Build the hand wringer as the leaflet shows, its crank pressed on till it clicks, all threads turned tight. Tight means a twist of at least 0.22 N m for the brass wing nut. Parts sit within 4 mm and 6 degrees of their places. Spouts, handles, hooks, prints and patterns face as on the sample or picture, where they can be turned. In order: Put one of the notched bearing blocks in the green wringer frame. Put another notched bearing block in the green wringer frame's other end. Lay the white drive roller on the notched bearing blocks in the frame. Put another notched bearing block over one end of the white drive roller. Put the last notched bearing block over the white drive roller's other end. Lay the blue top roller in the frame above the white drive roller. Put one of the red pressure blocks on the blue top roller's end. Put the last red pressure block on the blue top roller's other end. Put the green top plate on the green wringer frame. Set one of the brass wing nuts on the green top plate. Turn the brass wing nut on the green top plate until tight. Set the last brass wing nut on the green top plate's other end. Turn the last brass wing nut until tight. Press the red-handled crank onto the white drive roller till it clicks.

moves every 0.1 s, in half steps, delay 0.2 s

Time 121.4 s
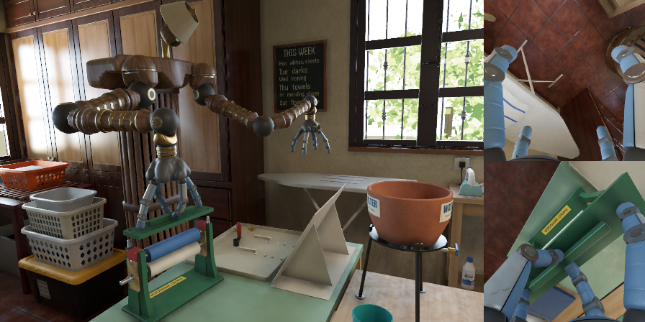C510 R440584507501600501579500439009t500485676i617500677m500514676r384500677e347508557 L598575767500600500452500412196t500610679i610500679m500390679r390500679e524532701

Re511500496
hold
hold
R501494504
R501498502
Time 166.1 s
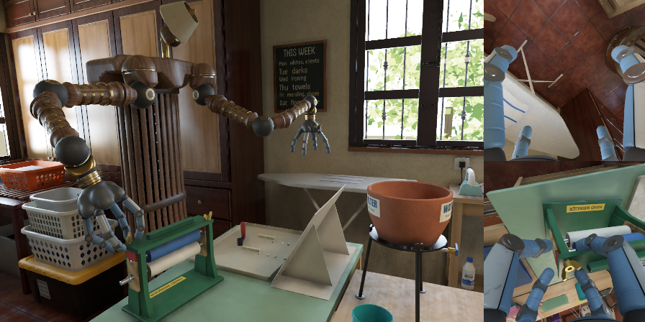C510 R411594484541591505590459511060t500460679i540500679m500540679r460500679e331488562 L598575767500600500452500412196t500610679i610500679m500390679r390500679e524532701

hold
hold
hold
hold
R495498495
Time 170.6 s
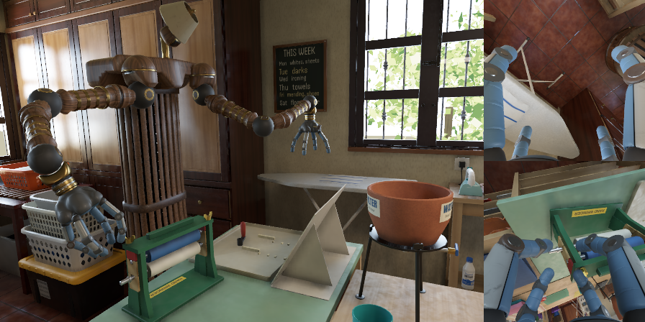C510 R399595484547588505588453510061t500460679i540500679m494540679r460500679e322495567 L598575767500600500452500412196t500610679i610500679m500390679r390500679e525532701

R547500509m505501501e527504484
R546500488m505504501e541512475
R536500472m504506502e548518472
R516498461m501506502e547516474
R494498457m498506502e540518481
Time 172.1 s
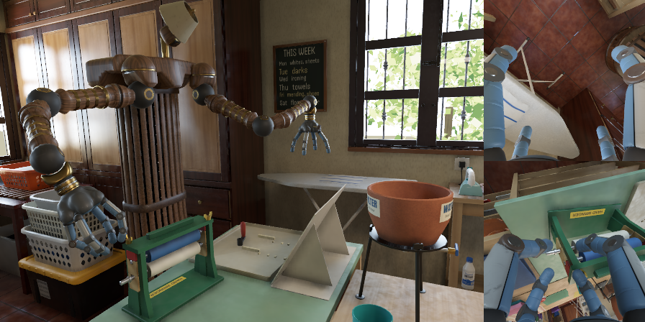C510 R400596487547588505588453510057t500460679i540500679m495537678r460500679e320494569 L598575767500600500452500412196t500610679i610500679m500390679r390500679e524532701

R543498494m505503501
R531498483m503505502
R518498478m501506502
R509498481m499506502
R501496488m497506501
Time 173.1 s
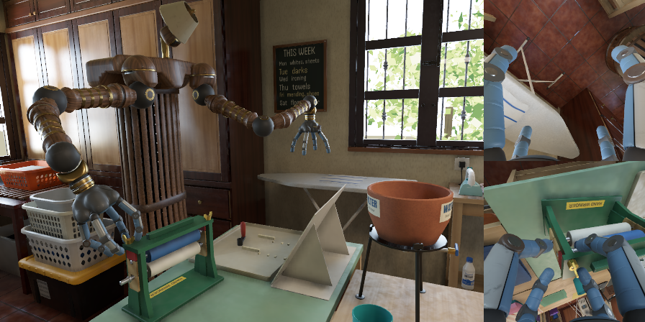C510 R410594482543590505589456511063t500460679i540500679m502543679r460500679e329493563 L598575767500600500452500412196t500610679i610500679m500390679r390500679e524532701

R510466509495496538500t500509500i491500500m500499500r508500500
R514476510493492537500t500512500i488500500m501499500r512500500
R517482508494488534500t500513500i487500500r512500500
R515486506495484528500t500512500i487500500r513500500
R511492505497482520500t500504498i493500497m501491497r506500497e557482485
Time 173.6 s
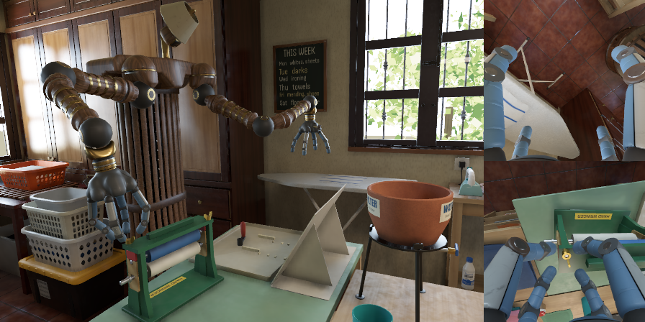C510 R412586484514599501598486516053t500470679i531500679m499542679r468500679e341474558 L599575767500600500452500412196t500610679i610500679m500390679r390500679e524532701

R507494504497482512500t500517491i475500486m501470488r525500486
R503496505499490506500t500502500i497500500m501495500r504500500
R499498504500496502500m500498503r498500504
Rm500501506r492500507
Rm500492502
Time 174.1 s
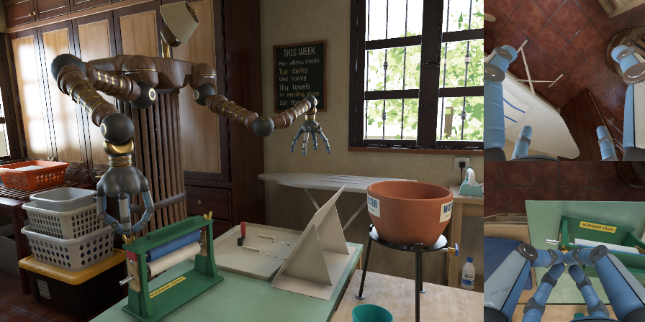C510 R414585484500600500596500529028t500482677i516500677m500529677r483500677e352468556 L598575767500600500452500412196t500610679i610500679m500390679r390500679e524532700

R501500504t500504498i494500497m500492497r506500497
R501516504t500518490i475500484m500477485r526500484
R501530504500506500500t500499500i502500500m500496500r499500500
R501524502500536500500t500494503e520514493
R501510504500566500500t500493504i509499505m500510505r491499505e514510495
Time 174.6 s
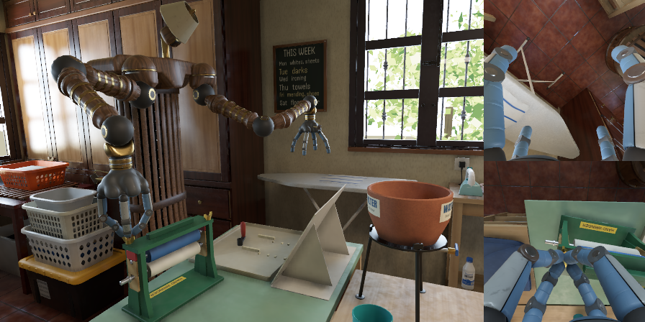C510 R414589484500600500596500528007t500488675i509501673m500515673r491501673e352471555 L599575767500600500452500412196t500610679i610500679m500390679r390500679e524532701

R499500504500580500500t500503499i497500499m499501498r503500499e505512497
R497496505500584500500t500508496i489500495m499494495r511500495
R499496506500584500500t500508496i489500494m499492495r511500494
R501496504500582500500i493499497r507500497e505514497
R501498502500578500500t500504498i498499500m499499500r501500500
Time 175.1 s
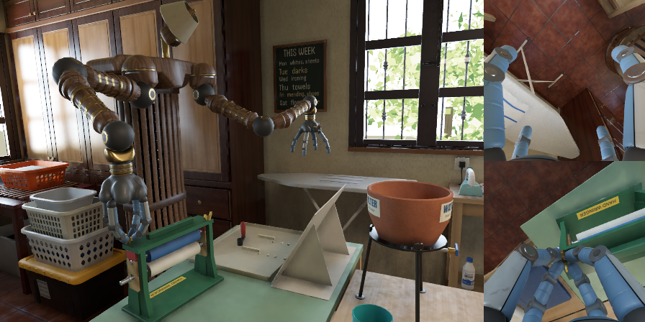C510 R414590484500600500591500458015t500484677i512501675m501518675r489500675e353471555 L598575767500600500452500412196t500610679i610500679m500390679r390500679e524532701

R501498502500574500500m499499500r502501499
R501498502500570500500i499499500m498500500r501500500
R501498504500566500500t500503499i501500501m497501501r498500501
R501498504498562500500t500502499i501500500m498502501e503512497
R501498502498558500500t500501499i502500501m497502501r496500502
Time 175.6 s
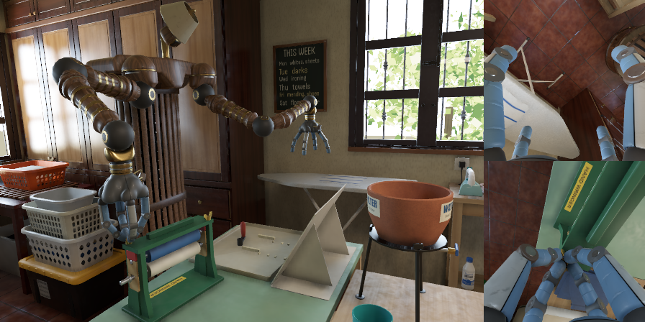C510 R414590484500600500544500410017t500483678i512500676m503519676r490500675e353471555 L598575767500600500452500412196t500610679i610500679m500390679r390500679e524532701

R503500503500552500500t500500499i503501501m496502501r496500501
R505500503500548500500t500501500i501501502m494502502r497500502
R505500503500544498500t500503499i500501501m494502501r500500501e515498495
R505500503500540498500t500505498i496502499m493498499r504500498
R506500501500536500500i497502499m493498499r504500498e509512496
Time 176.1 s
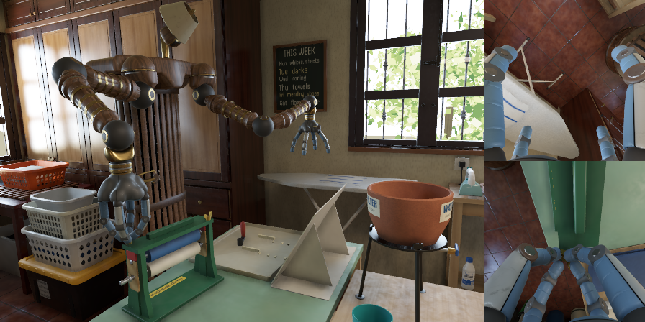C510 R413590484500600500501500400019t500482679i514498676m507520676r485500677e353471555 L598575767500600500452500412196t500610679i610500679m500390679r390500679e524532701

R506500501500534500500t500503498i498502499m492500500r501500499e500520498
R506500501499530498500t500503499i499501500m492501501r498500501
R506502499498526500500t500502499i500502500m492502501
R506500499500516500500i500502501r497500502
R508502500500508500500t500501499i500502501m491503501
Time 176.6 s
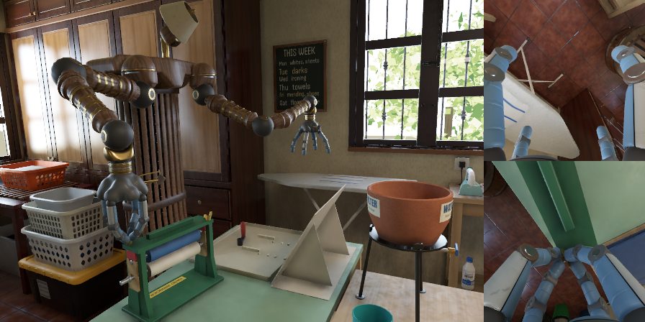C510 R413590484500600500471500404019t500482679i515498677m509520676r487500676e352471555 L598575767500600500452500412196t500610679i610500679m500390679r390500679e524532701

Ri500502501m490503502r498500501
Ri501502501
R508502500500496498500m493503502
R508502500500464498500t500499500i503502502r497500501
R508498500500436500500t500495500i507502502m493504502r493500501
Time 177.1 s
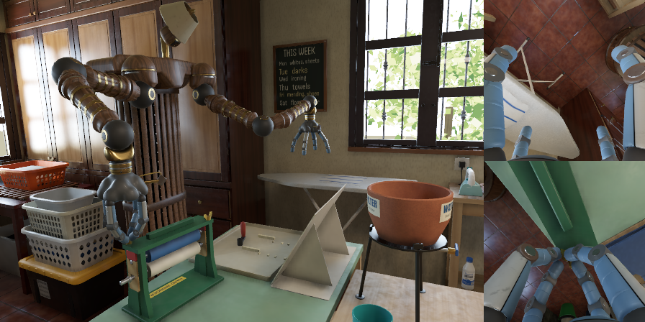C510 R413590484500600500470500404020t500482679i515498677m509521677r484500678e352472555 L598575767500600500452500412196t500610679i610500679m500390679r390500679e524532700

R507478504500452500500t500493500i511501502m493504502r491500501e502498500
R505456514t500493500
R504446536498502500500t500496500
R502458560500508500500t500497500i504500500m499502500r496500500
R503490583500510500500t500497500i504500500m500504500r496500500e483468512
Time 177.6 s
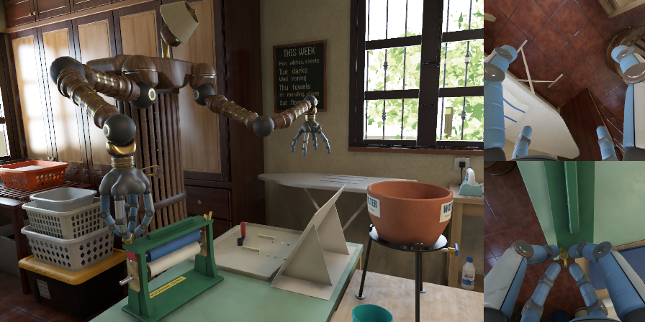C510 R415585485500600500501500400031t500474679i524500678m501525679r476500679e351470556 L599575767500600500453500412196t500610679i610500679m500390679r390500679e525532701

R508518596500514500500m500503500e489474510
R515534602502514499500e484496506
R521534602502514499500r499500500e481514504
R523534600502516500500
R528534599500516500500
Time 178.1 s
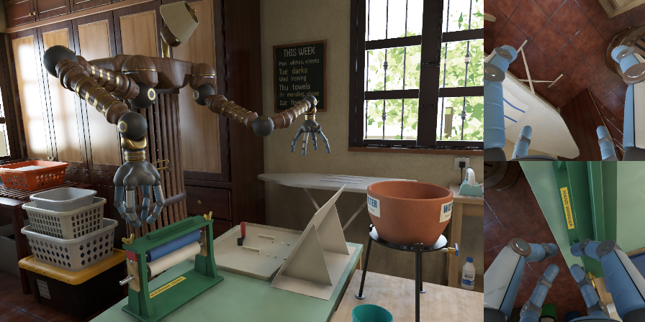C510 R418586509500600500489500401038t500471679i528500678m500528679r472500679e344461560 L599575767500600500452500412196t500610679i610500679m500390679r390500679e524532701

R532534598500516500500
R536536599502516499500e517524488
R541536596502516499500e514544485
R544536591500516500500
R549536588500516500500
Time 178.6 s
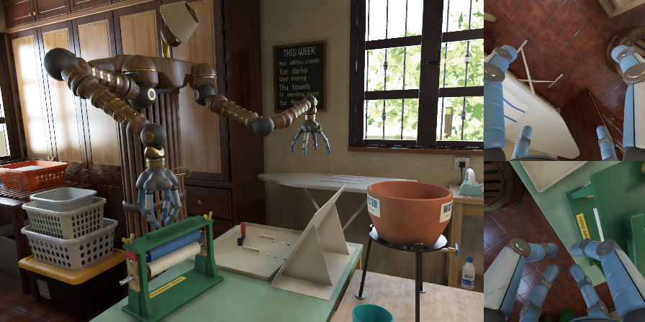C510 R426597535500600500474500403038t500471679i529500679m500528679r472500679e344463559 L599575767500600500452500412196t500610679i610500679m500390679r390500679e524532701

R555536587500516500500
R558536586500516500500e559540477
R560536584500516500500e569540477
R565536581500518498500e571550480
R568536576500516498500e574558483
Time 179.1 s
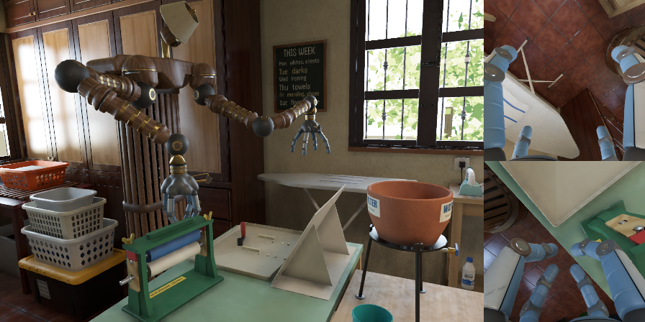C510 R441607558500600499459499409038t500471679i529500679m500528679r472500679e355473554 L599575767500600500452500412196t500610679i610500679m500390679r390500679e524532700

R569536572500516500500e583558487 Le500500500
R573534571500516500500e589558490 Le500500500
R576534568500516500500e592558495
R579534566500516498500e592560502
R582534563500514498500e591562507
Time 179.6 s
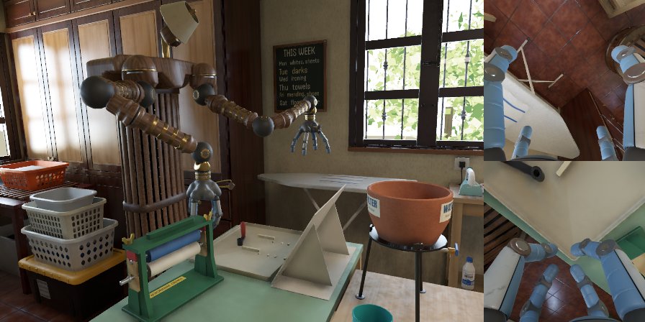C510 R460617578499600500445500416038t500471679i529500679m500528679r472500679e376488550 L599575767500600500452500412196t500610679i610500679m500390679r390500679e524532700

R583532559500514500500e589564513
R581534556498514500500e571588519
R579530550499514498500e553606527
R562524540500512498500e535594527
R541514524499508498500e528560521
